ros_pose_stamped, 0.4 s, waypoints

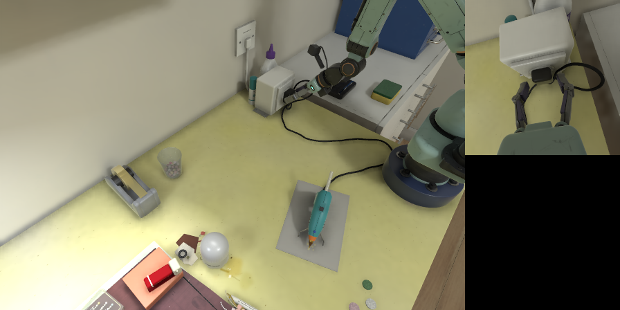R 391 1 75, 68 3 -74, 5 -100 1, 52. Camera 50 649 579, 46 -50 -74, -74 -68 0
pose: {position: {x: 0.3910, y: 0.0007, z: 0.0749}, orientation: {x: -0.931, y: -0.023, z: -0.363, w: 0.006}}
gripper: {position: 0.0524}

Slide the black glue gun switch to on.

pose: {position: {x: 0.2934, y: 0.1030, z: 0.1314}, orientation: {x: -0.979, y: -0.088, z: -0.136, w: -0.124}}
